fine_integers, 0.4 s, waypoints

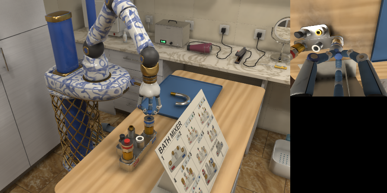R 506 -186 161, -1 1 -100, 58 81 0, 17, tips 0 -17 146, 14 8 146, -15 8 146. Base. Camera 977 -1018 810, -44 74 -52, 86 50 -2
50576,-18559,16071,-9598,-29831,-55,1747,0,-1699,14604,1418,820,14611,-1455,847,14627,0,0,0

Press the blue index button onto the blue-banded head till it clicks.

50535,-19402,15526,-9600,-29851,3,250,0,-713,14127,124,82,13876,-134,107,13883,1,-24,0
